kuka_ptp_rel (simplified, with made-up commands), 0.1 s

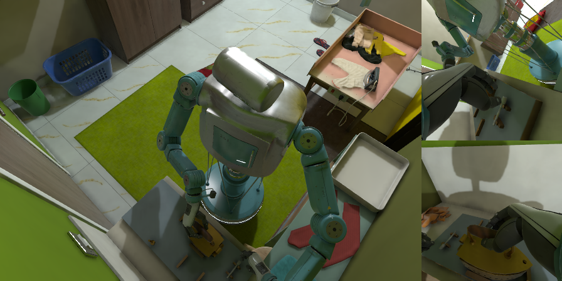R joints 34 13 -53 113 5 -73 87, 465 52 177, 12 62 -77, 98 -20 -1, 22, tips 16 27 124, 24 64 125, 6 62 124. L joints 60 45 -69 58 125 -86 -130, 463 264 93, 11 -36 -93, 58 78 -24, 19, tips 15 -30 124, 24 -64 125, 6 -64 125. Torso joints 350. Base. Camera 621 179 1274, -42 -25 -87, -52 86 1

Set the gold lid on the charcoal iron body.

R: PTP_REL {A1 0.38, A2 0.82, A3 0.32, A4 0.41, A5 1.70, A6 0.88, A7 -1.05}
R: GRIP(7.2)
L: PTP_REL {A1 -0.01, A2 0.05, A3 0.00, A4 0.14, A5 0.00, A6 0.06, A7 0.07}
L: GRIP(19.0)
